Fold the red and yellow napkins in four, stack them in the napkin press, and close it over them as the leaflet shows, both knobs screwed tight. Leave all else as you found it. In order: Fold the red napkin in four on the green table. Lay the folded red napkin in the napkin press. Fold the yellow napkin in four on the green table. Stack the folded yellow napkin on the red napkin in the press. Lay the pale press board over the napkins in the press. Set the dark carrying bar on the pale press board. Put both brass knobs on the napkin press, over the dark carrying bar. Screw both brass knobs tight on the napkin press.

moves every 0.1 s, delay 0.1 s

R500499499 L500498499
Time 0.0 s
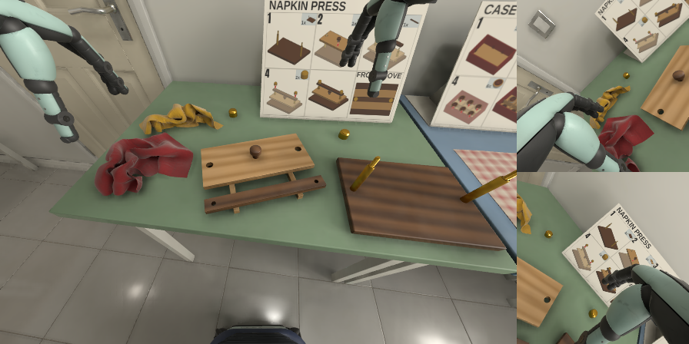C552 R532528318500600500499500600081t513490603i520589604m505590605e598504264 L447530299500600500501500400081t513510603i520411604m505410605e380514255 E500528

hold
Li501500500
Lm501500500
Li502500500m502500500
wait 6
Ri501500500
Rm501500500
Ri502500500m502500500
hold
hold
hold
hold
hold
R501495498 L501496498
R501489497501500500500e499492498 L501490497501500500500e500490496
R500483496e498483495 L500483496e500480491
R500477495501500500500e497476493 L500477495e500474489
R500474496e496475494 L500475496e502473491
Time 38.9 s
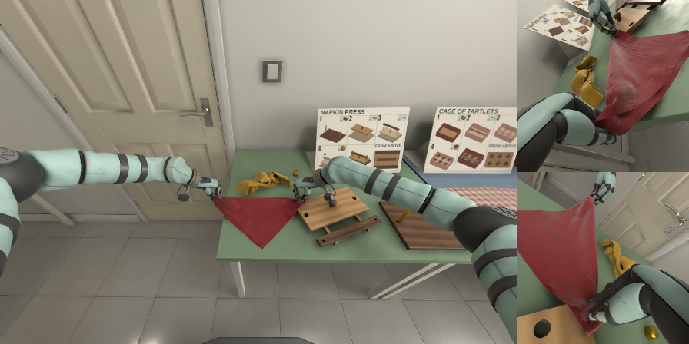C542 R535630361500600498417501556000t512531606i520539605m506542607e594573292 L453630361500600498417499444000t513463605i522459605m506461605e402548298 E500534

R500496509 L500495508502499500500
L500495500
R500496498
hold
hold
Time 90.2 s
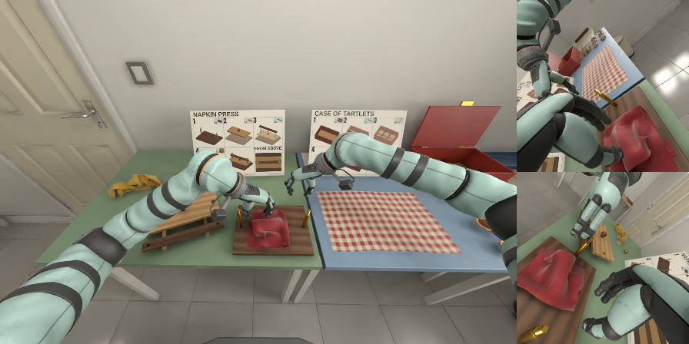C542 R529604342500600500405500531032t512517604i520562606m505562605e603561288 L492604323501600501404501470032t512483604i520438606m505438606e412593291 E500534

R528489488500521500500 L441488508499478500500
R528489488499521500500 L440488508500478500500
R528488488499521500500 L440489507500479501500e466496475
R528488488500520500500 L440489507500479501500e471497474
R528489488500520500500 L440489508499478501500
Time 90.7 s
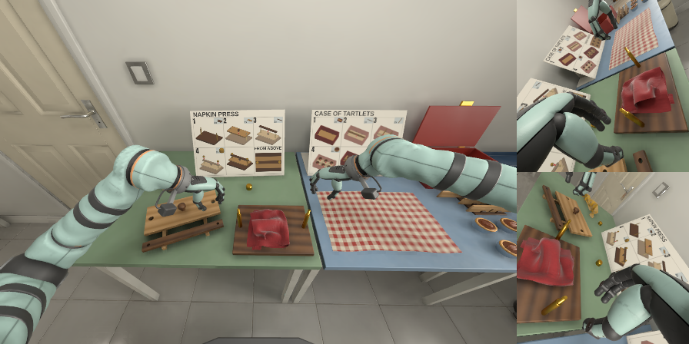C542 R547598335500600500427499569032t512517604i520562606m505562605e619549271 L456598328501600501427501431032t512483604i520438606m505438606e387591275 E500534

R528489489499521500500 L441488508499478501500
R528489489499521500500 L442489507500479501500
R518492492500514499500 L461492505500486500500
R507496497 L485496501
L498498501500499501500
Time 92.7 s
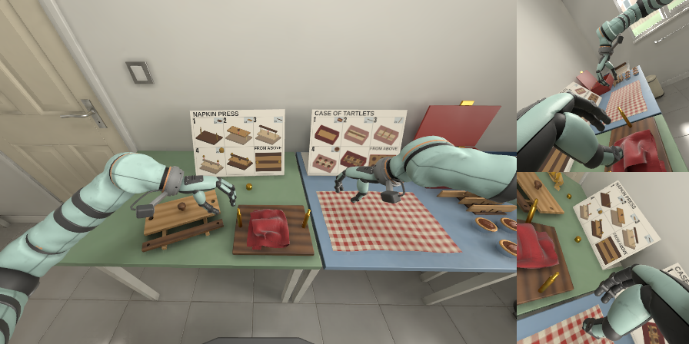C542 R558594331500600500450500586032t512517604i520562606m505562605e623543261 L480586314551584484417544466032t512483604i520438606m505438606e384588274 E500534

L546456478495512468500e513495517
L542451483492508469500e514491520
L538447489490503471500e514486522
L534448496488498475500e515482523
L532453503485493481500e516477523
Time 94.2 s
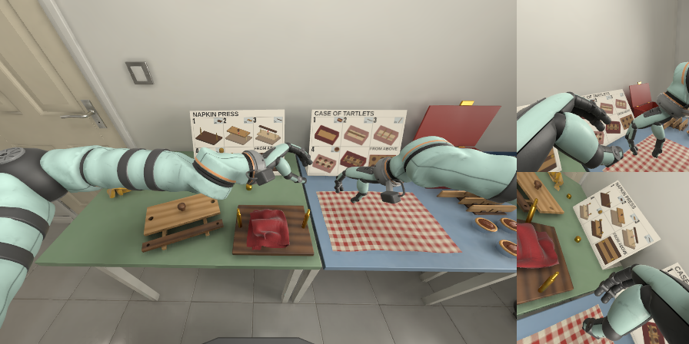C542 R558594331500600500450500586032t512517604i520562606m505562605e623543261 L519570324572569501473529408032t512483604i520438606m505438606e406545301 E500534

L471532499494489533500e512468500
R499498499 L468525497495490531500e510468498
L467519495497492529500e509471497
L468514494497494526500e508476497
L471509493497496523500e507481498
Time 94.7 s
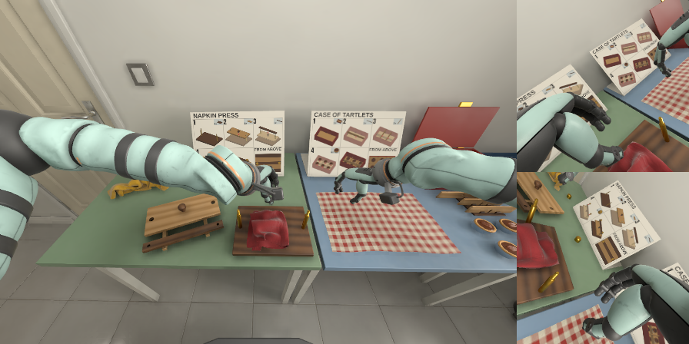C542 R557595332500600500450500586032t512517604i520562606m505562605e623543262 L500587324525597502480508402032t512483604i520438606m505438606e411531300 E500534

L475505494498497519500
L480502496498497514500
L486500497499498510500
L492499497500499506500
hold
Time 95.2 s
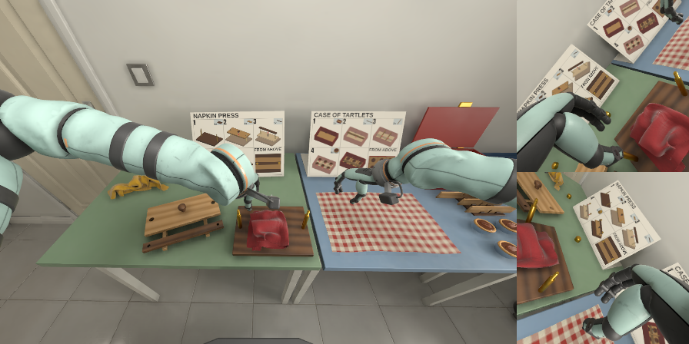C542 R558595332500600500450500586032t512517604i520562606m505562605e623543261 L490589322500600500483501401032t512483604i520438606m505438606e414524299 E500534

hold
hold
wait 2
L498499499
hold
hold
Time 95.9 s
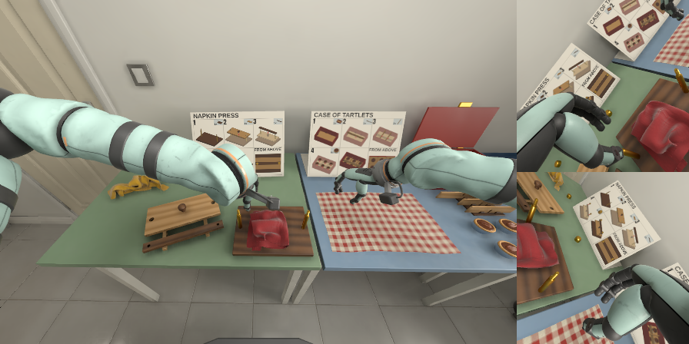C542 R558595332500600500450500586032t512517604i520562606m505562605e623543261 L490589322500600500483500401032t512483604i520438606m505438606e413524299 E500534

hold
L502518499500499500500t500498500i500502500m500502500
L506539499499497500500t501494499i500504499m500504499
L508546499500496500500t500498500i500501500m500501500
L507545499500496500500t500495499i500503499m500503499
L507544499500496500500t500500501i500501500m500501500
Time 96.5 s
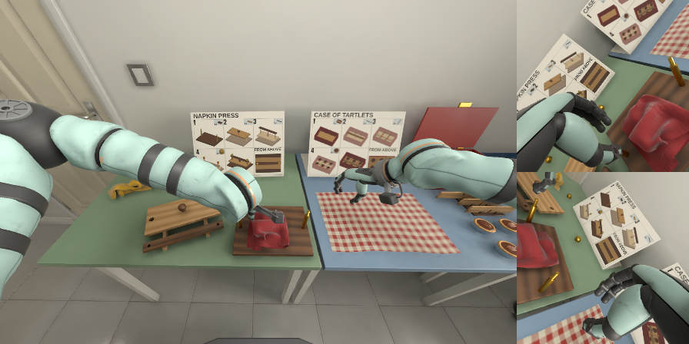C542 R558595332500600500450500586032t512517604i520562606m505562605e623543261 L493605322500600500488500401026t513480604i520440605m505441605e421536304 E500534

L506541498501497499500t500498500m500502500
L503525498t500502500m500499500
L500507498t500501500m500499500
L499499499500500500500
hold
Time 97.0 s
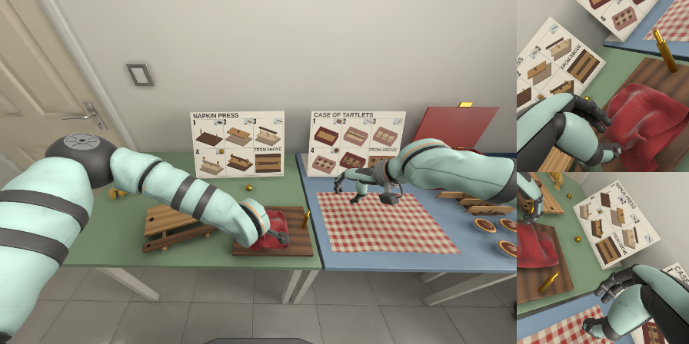C542 R557595332500600500450500586032t512517604i520562606m505562605e623543261 L495620322500600500491500400025t513480604i520442605m505441605e425545306 E500534

L500500499
L500511499
L500521499
L499522499
L499520499
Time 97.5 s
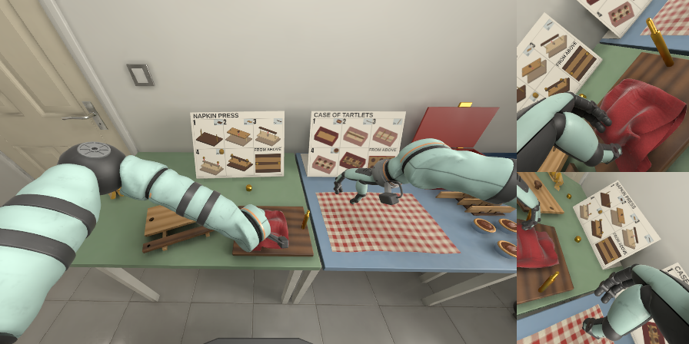C542 R557595332500600500450500586032t512517604i520562606m505562605e623543261 L495626322500600500491500400026t513480604i520442605m505441605e426549307 E500534

L499517498
L499513499
L499506499
hold
L499499499
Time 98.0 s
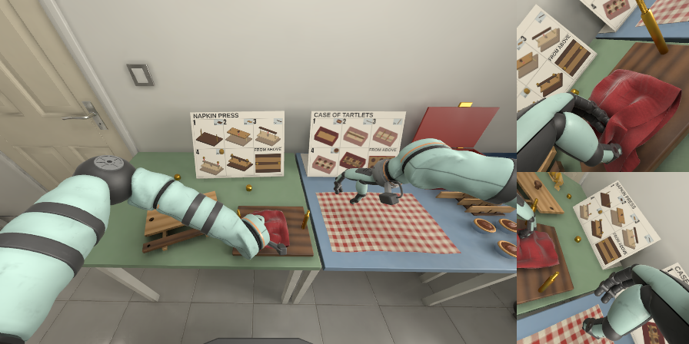C542 R557595332500600500450500586032t512517604i520562606m505562605e623543261 L495634322500600500491500400026t513480604i520442605m505441605e427556307 E500534

L499499499t500497500i500502500m500502500
Lt500495500i500504500m500505500
hold
Lt500496500i500504500m500505500
Lt500496500i500504500m500505500
Lt500496500i500504500m500505500
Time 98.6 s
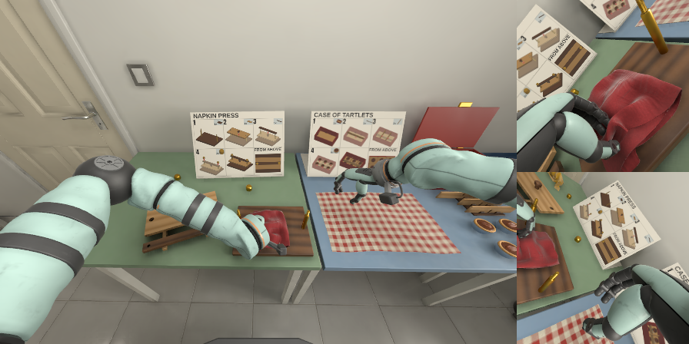C542 R557595332500600500450500586032t512517604i520562606m505562605e623543261 L495634322500600500491500400014t513474604i520447605m505448605e427556307 E500534

Lt500496500i500504500m500505500
Lt500496500i500504500m500505500
Lt500496500i500504500m500505500
Lt500496500i500505500m500505500
Lt500496500i500505500m500505500
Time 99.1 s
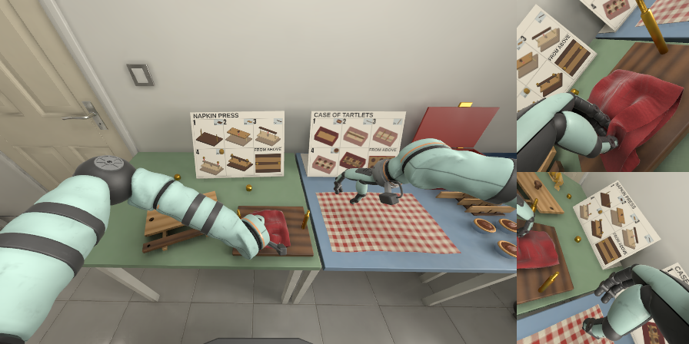C542 R557595332500600500450500586032t512517604i520562606m505562605e623543261 L495634322500600500491500400002t513469605i520453605m505455605e427556307 E500534

Lt500495500i500505500m500505500
Lt500494500i500505500m500506500
Lt500493499i500506499m500506499
Lt500495499m499504498
Lt500489497i498505498m499507496
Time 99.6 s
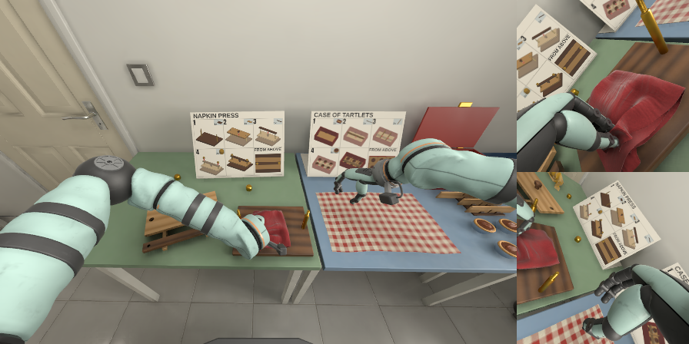C542 R557595332500600500450500586032t512517604i520562606m505562605e623543261 L495634322500600500491500400000t514469606i521457606m507457608e427556307 E500534

hold
Lm499507497
hold
hold
L494498497
L489497494
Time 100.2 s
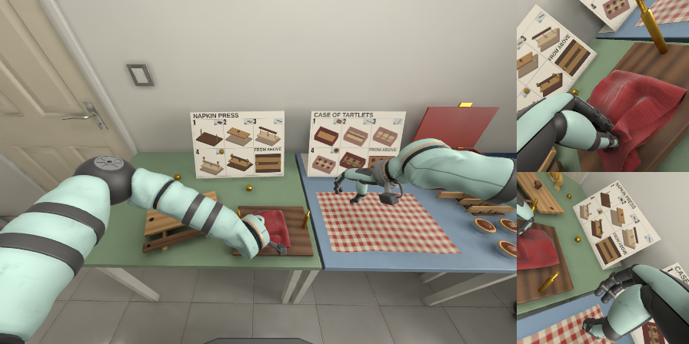C542 R557595332500600500450500586032t512517604i520562606m505562605e623543261 L495634322500600500491500400000t513469606i520457606m506457608e426556307 E500534

L487498493
L488499494
L488501495
L490502495
L494501496
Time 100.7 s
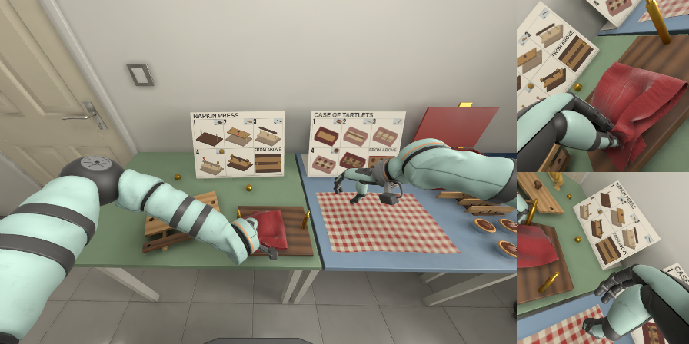C542 R557595332500600500450500586032t512517604i520562606m505562605e623543261 L489634319500600500491500400000t513469606i520457606m506457608e421556306 E500534

hold
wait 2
Lt500491497i499503499m499505497
L499498499t500499499i500496501m500497498
Lt500507498i500488500m499489498
Lt500510498i500487500m499486499
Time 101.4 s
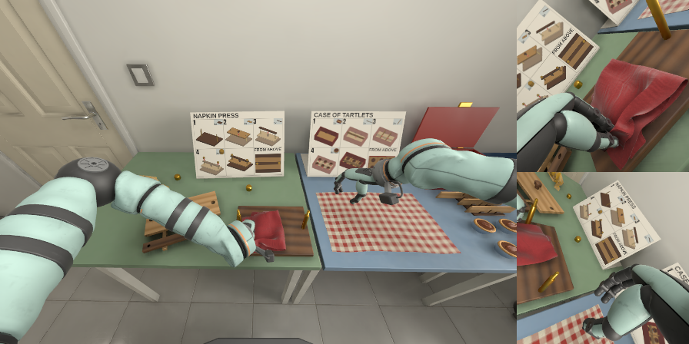C542 R558595332500600500450500586032t512517604i520562606m505562605e623543261 L488634318500600500491500400001t513469606i520455606m506455606e420556306 E500534

Lt499511499i500488500m499488499
Lt499506500i500494500m500494500
Li500498499
hold
hold
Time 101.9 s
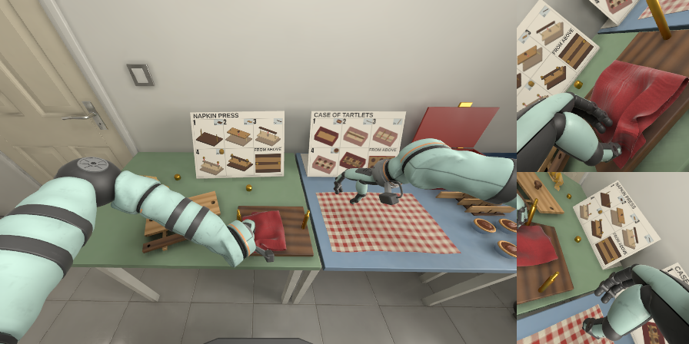C542 R558595332500600500450500586032t512517604i520562606m505562605e623543261 L488634318500600500491500400024t512479605i520443605m505442606e420556306 E500534

hold
hold
L499498499
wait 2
L499498499
hold
L499487498t500504500i500496501m500496500
L500468497e500475501
L500457496i500497500
L498455496
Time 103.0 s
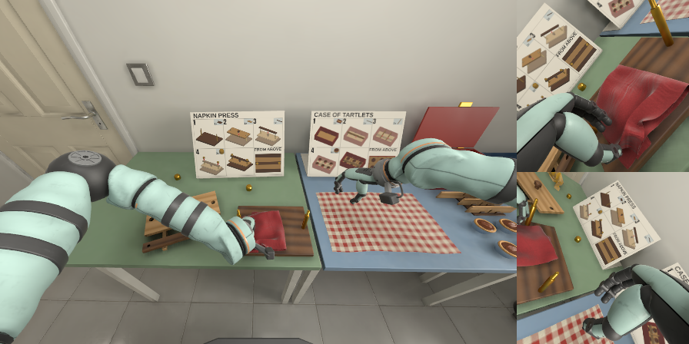C542 R558594331500600500450500586032t512517604i520562606m505562605e623543261 L488625317500600500491500400030t512482605i520439606m506439606e419546305 E500534

L491457498500502500500
L481463501500505500500i500499500
L469470505500507500500
L458477509499509500500
L450482512499511500500
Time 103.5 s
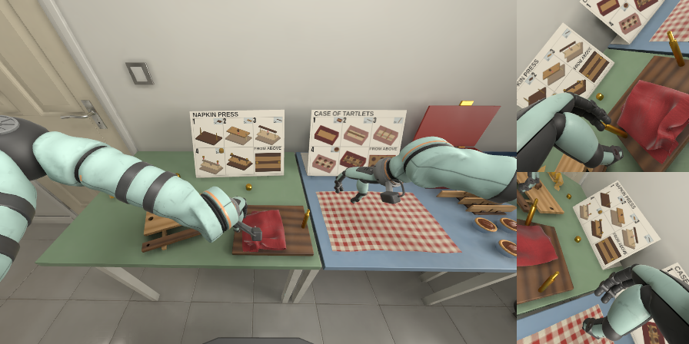C542 R557594331500600500450500586032t512517604i520562606m505562605e623543261 L478605319500600500483500402032t512483605i520438605m506438606e400534296 E500534

L444485514500512500500
L442486515500512501500
L441486515501513501500
L441486515501513500500
L442486516500513500500
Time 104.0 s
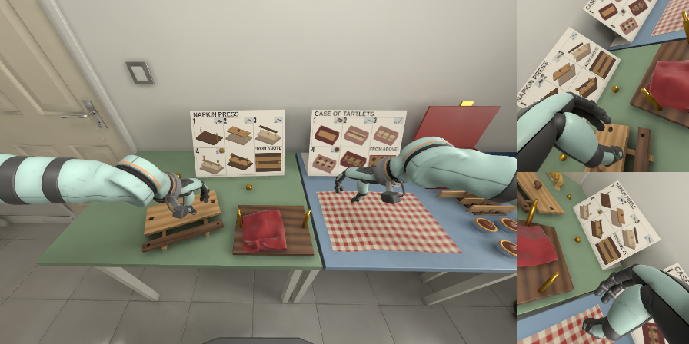C542 R558594331500600500450500586032t512517604i520562606m505562605e623543261 L447597327500600500460500408032t512483605i520438605m506438606e374532268 E500534

L455489512500510501500
L479494505501505501500
hold
hold
hold
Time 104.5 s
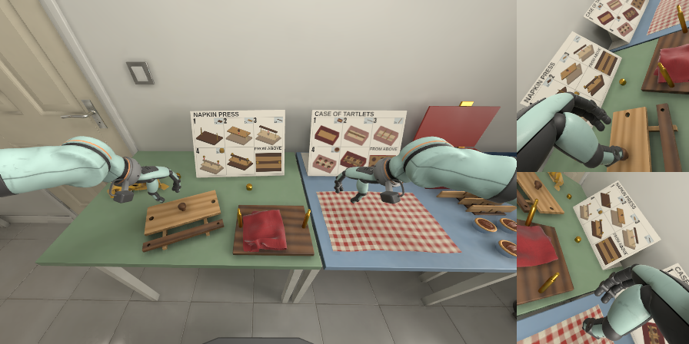C542 R558594331500600500450500586032t512517604i520562606m505562605e623543261 L432594331500600500450500413032t512483605i520438605m506438606e370532260 E500534

hold
hold
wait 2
L501499499
B500504500
B501510500
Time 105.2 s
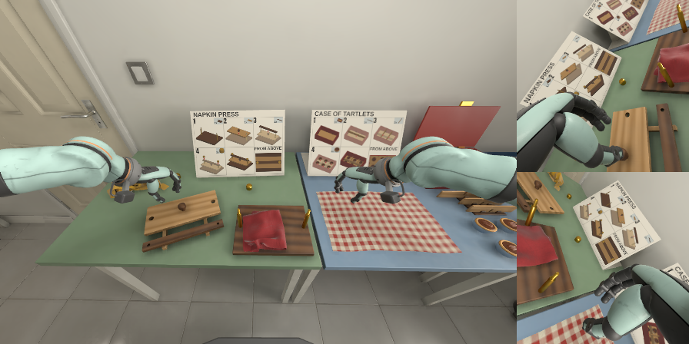C542 R558594331500600500450500586032t512517604i520562606m505562605e623543261 L433594331500600500450500413032t512483605i520438605m506438606e369532261 E500534

B501517500
R496498499500500500500 B501524500
B501530499
B502536499
B502543500
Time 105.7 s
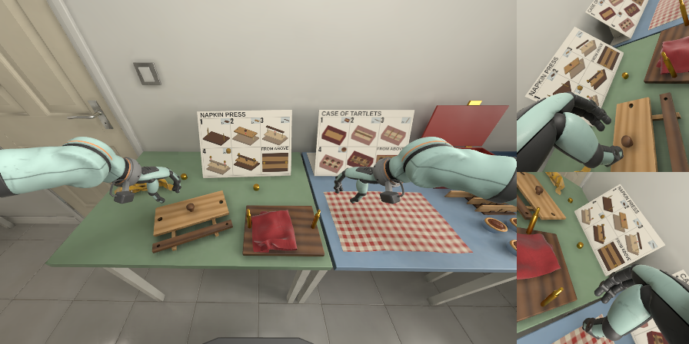C542 R557594331500600500450500586032t512517604i520562606m505562605e623543261 L432594331500600500450500413032t512483605i520438605m506438606e369532260 E500534

R499498500 L499499499 B503548500
B503553499
B503558499
B503561499
R498498498 B503564499
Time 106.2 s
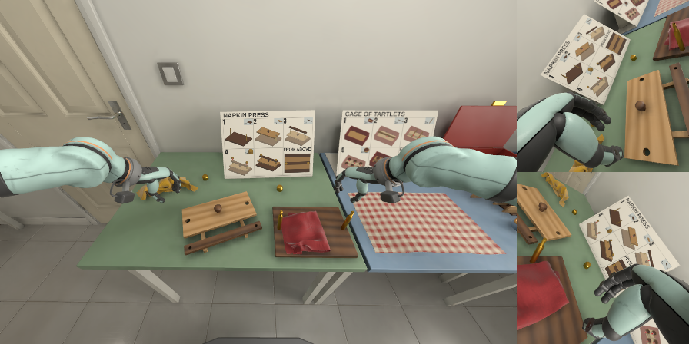C542 R557594331500600500450500586032t512517604i520562606m505562605e623543261 L432594331500600500450500413032t512483605i520438605m506438606e369532260 E500534

B503567500
B503569500
B504570499
B504571499
B504570499
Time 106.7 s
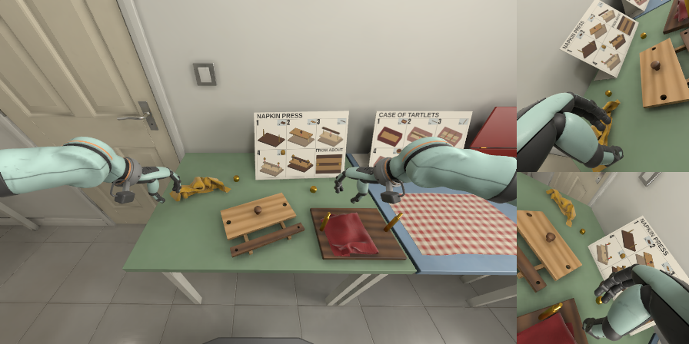C542 R558594331500600500450500586032t512517604i520562606m505562605e623543261 L433594331500600500450500413032t512483605i520438605m506438606e370532261 E500534

B504569499
B503568499
B503566499
B503562500
B503558500
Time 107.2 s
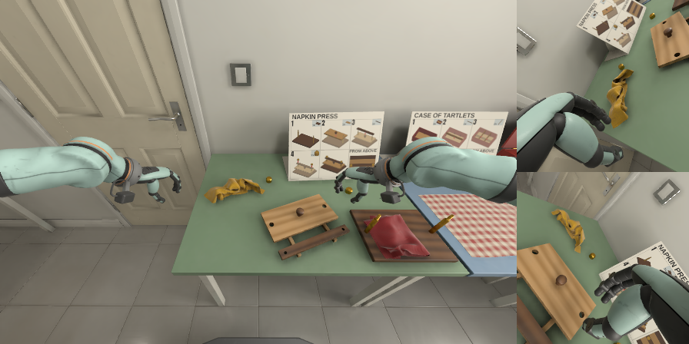C542 R558594331500600500450500586032t512517604i520562606m505562605e624543261 L433594331500600500450500413032t512483605i520438605m506438606e370532260 E500534

B503555499
B503550499
B502544500
B502538500
B502533499
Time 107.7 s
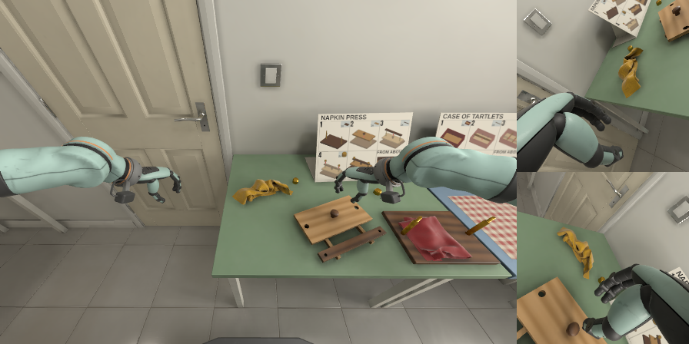C542 R558594331500600500450500586032t512517604i520562606m505562605e623543261 L433594331500600500450500413032t512483605i520438605m506438606e369532261 E500534

B501527499
B501519500
B501512500
B500506500
hold
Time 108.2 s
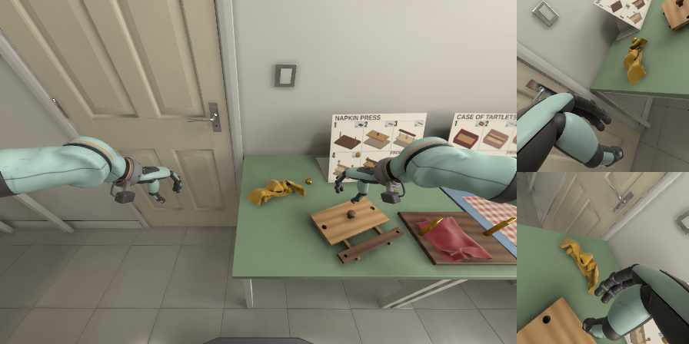C542 R558594331500600500450500586032t512517604i520562606m505562605e625543261 L433594331500600500450500413032t512483605i520438605m506438606e371532261 E500534

hold
hold
hold
hold
R479506512500511501500t500501500i500499500m500499500 L499496499t501501500i500499500m500499500
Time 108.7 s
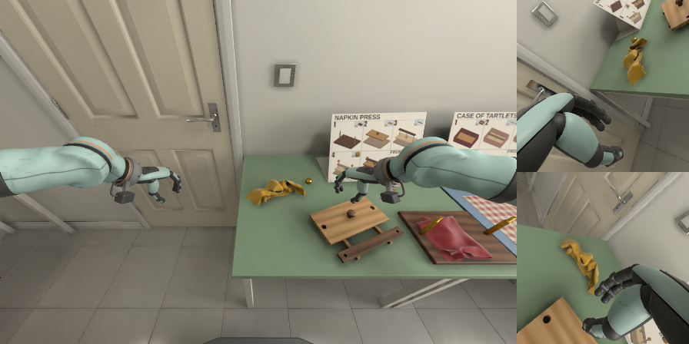C542 R558594331500600500450500586032t512517604i520562606m505562605e623543261 L433594331500600500450500413032t512483605i520438605m506438606e370532261 E500534

R459514524500523503500 L500493499
R452516530501527503500 L499493500
R451516530501527503500 L499493500t500501500
R451515529501527503500 L499492499
R451515528502528503500 L500492498
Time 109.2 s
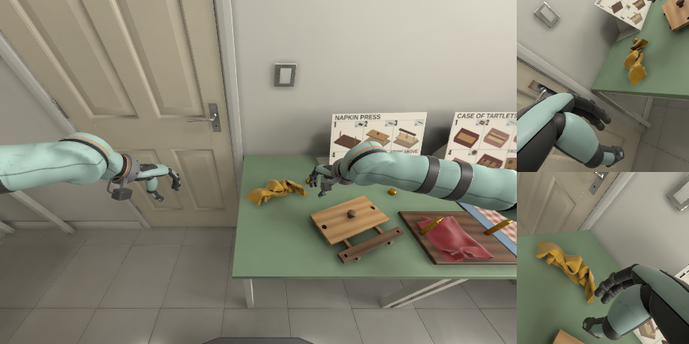C542 R538601343495600500485499599030t513518604i520561606m505561605e609553283 L432592331500600500450500413034t513484605i520437605m506437606e370531260 E500534

R451515527502528503500 L500492498
R452515528501527504500 L500492498
R452516529501527504500 L500492499
R453518528502526503500 L501493499
R455522526502521502500 L501494499
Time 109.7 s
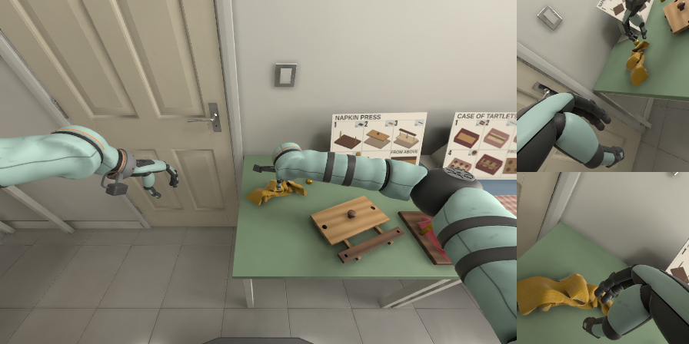C542 R509612362490599504540500591030t513518604i520561606m505561605e568563305 L432588331500600500450500413034t513484605i520437605m506437606e370530259 E500534

R459528524502515502500 L501495499
R464534521502508501500
R469537518
R482523510
R495507502 L501498499
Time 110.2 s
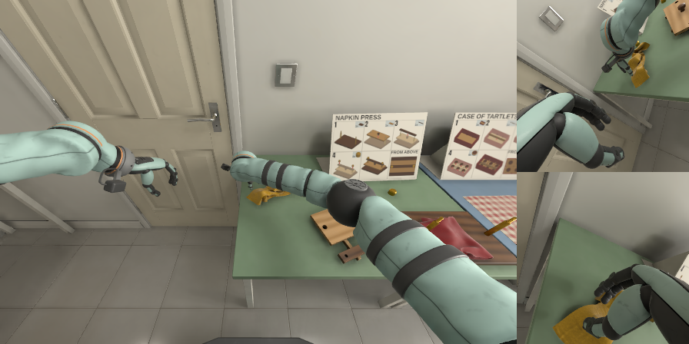C542 R490628373489599507557501582030t513518604i520561606m505561605e539570303 L433587331500600500450500413034t513484605i520437605m506437606e370530258 E500534

hold
hold
hold
hold
R502510496501510501500
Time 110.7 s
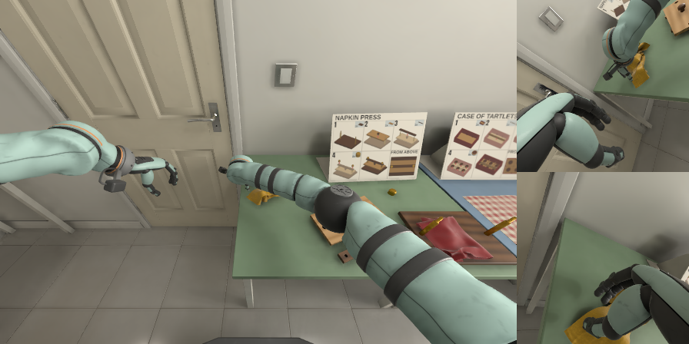C542 R489631374489599508557500582030t513518604i520561606m505561605e535572302 L432587331500600500450500413034t513484605i520437605m506437606e370530258 E500534

R504521495502518503500
R504520495502515502500
R503515496501509501500
R503511497
R502508498t500502500i500495500m500497500
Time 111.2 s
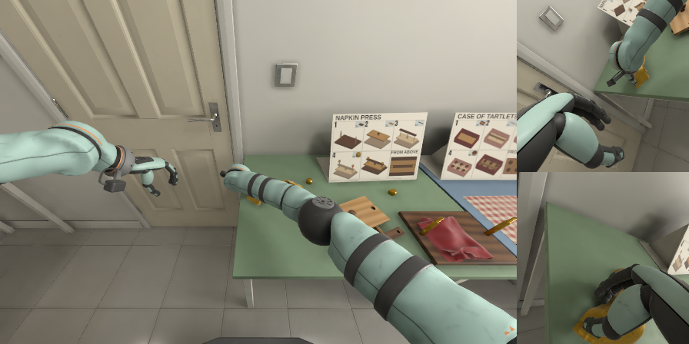C542 R490640373488599512573500568030t513518604i520561606m505561605e525576296 L433587331500600500450500413034t513484605i520437605m506437606e371530258 E500534

R502504498t500504500i500493500m500495500
Rt500504500m500497501
Rt500504500i500493499m500496500
R500502497t500504500i500493499
Rt500504500m500496501
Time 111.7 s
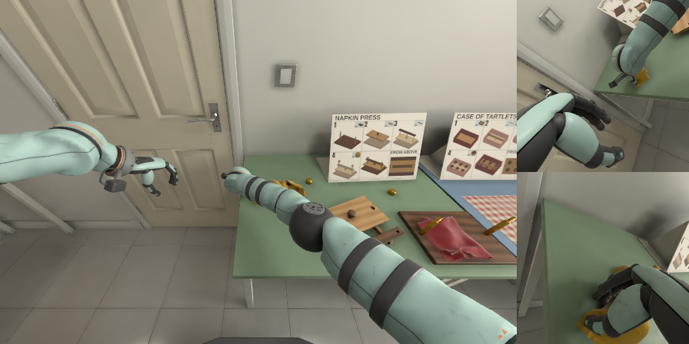C542 R490641374489599513573499568022t513522604i520554606m506558604e522577296 L432587332500600500450500413034t513484605i520437605m506437606e370530259 E500534

Rt500504500i499495500
Rt500504500i500496500m500497501
Rt500504500i500496500m500496501
Rt500504500i500495500
Rt500504500i500496500m500496501
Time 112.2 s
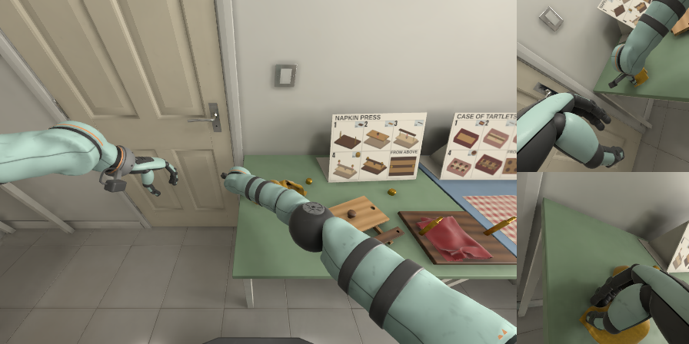C542 R490641374489599513573499568011t513527604i520546605m506555605e522577296 L432587332500600500450500413034t513484605i520437605m506437606e370530259 E500534

Rt500504500i500495499m499496500
Rt500504500i500495499m499495500
Rt500505500
hold
Rt500505500m500497501
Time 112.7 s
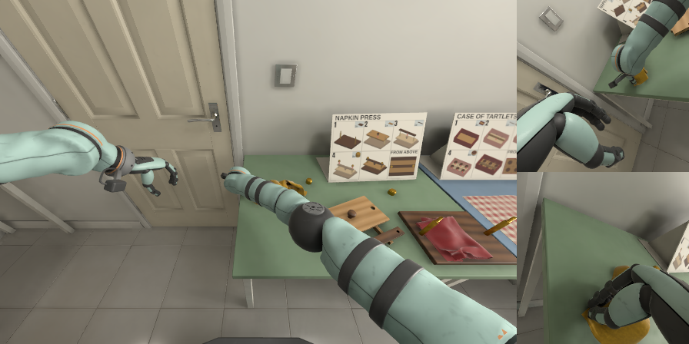C542 R490641374489599513573499568001t513532605i521540605m505551604e522577296 L432587331500600500450500413034t513484605i520437605m506437606e370530259 E500534

R501502497t500506500m500497501
Rm500496501
Rt500507499m500496500
Rm500495500
Rm500495500
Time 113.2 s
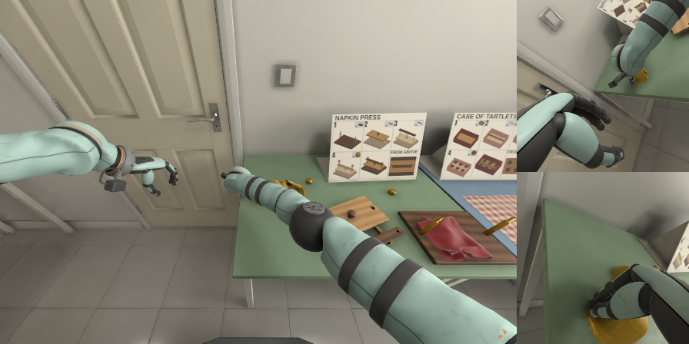C542 R490641374489599513573499568000t513535606i521540605m505549605e522577296 L432587332500600500450500413034t513484605i520437605m506437606e370530259 E500534

Rm500495500
Rm500495500
Rm500495500
Rm500497500
Rt500510497i498496498m499498499
Rt501515495i497494497m499496498
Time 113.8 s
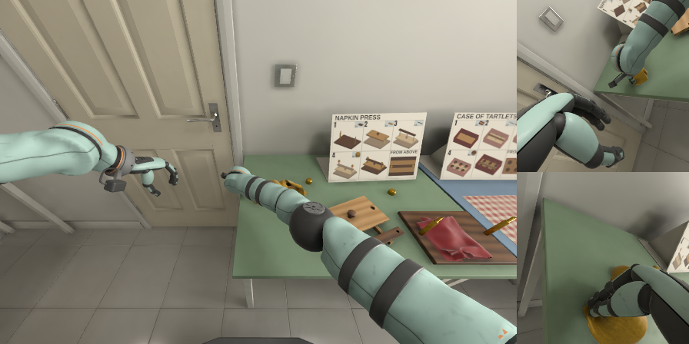C542 R490641374489599513573499568000t513535606i521540605m506546605e522577296 L432587332500600500450500413034t513484605i520437605m506437606e370530259 E500534

hold
hold
Ri498495498
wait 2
R501489497
R501476497
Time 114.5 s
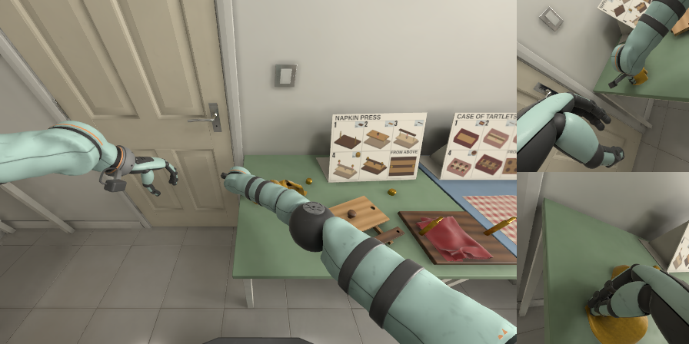C542 R490640374489599512573500568000t513537605i521540605m505546605e525576297 L433587331500600500450500413034t513484605i520437605m506437606e371530259 E500534

R502468498e519485513
R502468497e513484509
R502479497e505491504
Rt501511496m500496498e499497501
Rt501508498i498496499m500497499
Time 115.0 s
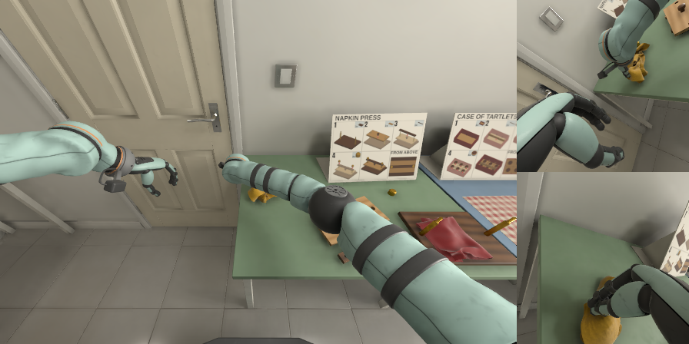C542 R490628373488599513573500568000t513538605i521540605m505546605e532571301 L432587331500600500450500413034t513484605i520437605m506437606e370530259 E500534

R501499499
hold
hold
hold
R503498498
hold
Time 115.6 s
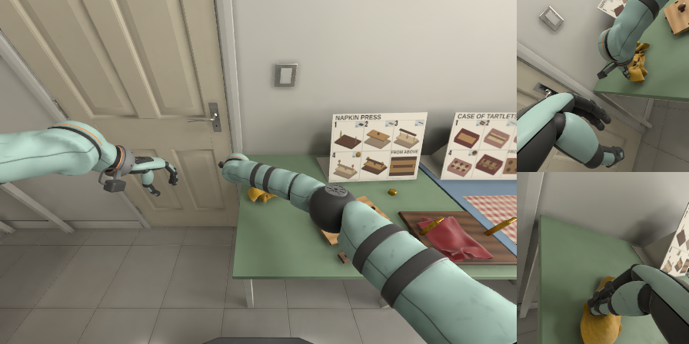C542 R490628373488599512573500568000t513537605i522540605m505546606e532571301 L432587331500600500450500413034t513484605i520437605m506437606e370530258 E500534

R502499498
hold
R501498498
hold
B497497501
B490487502
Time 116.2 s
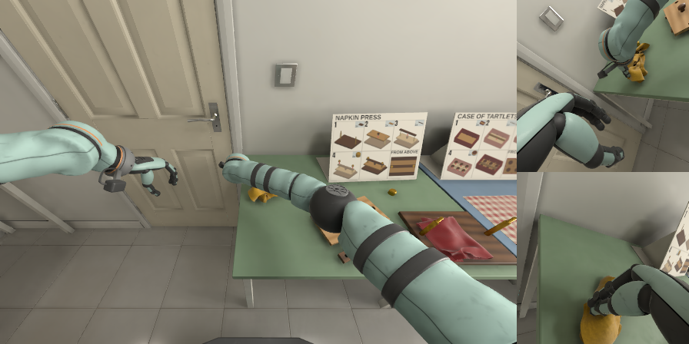C542 R490628373488599512573500568000t513537605i522540605m506546606e533571301 L433587331500600500450500413034t513484605i520437605m506437606e371530258 E500534

B481475503
B475469505
B476470505
B483478503
B492491501
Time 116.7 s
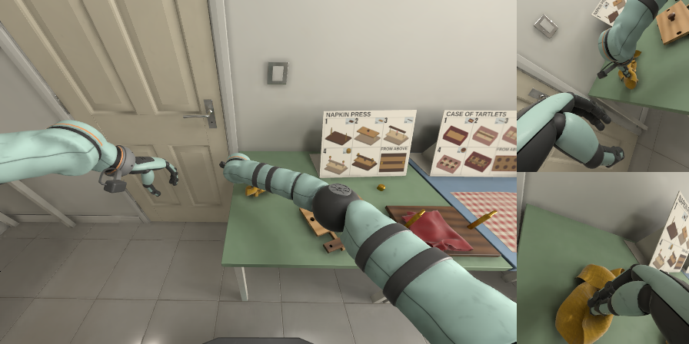C542 R490628373488598513573500568000t513537605i522540605m506546606e533571302 L433586331500600501450500413034t513484605i520437605m506437606e369529259 E500534

hold
hold
hold
hold
L507494493
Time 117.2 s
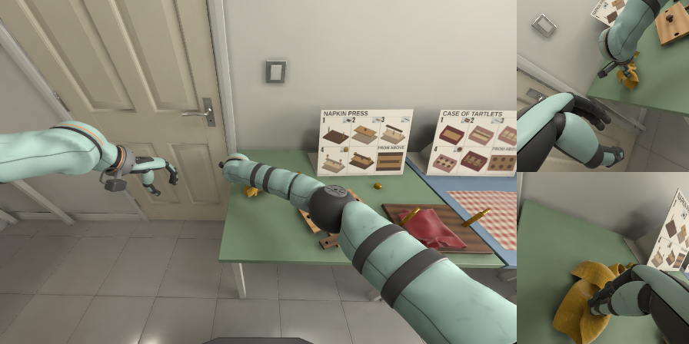C542 R491629373489599512573500568000t513537605i522540605m506546606e535570300 L433587331501600500450500413034t513484605i520437605m506437606e372529257 E500534

hold
hold
hold
hold
hold
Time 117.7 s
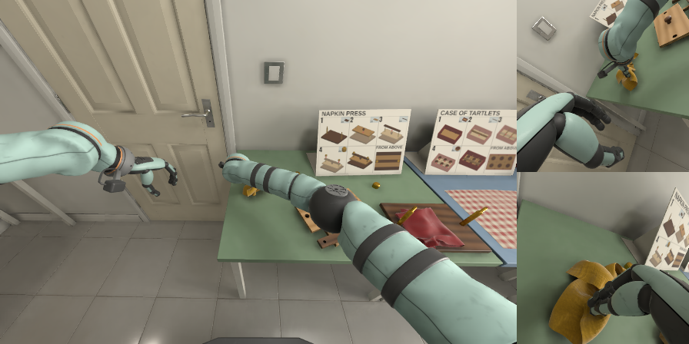C542 R490628373488599512573500568000t513537605i522540605m506546606e532571301 L432587331500600500450500413034t513484605i520437605m506437606e370530258 E500534

hold
R507474488 L510498503
R510450479 L517500508
R512442477e535475511 L520500511
R511441477500499500500t500510497e528471508 L519500510
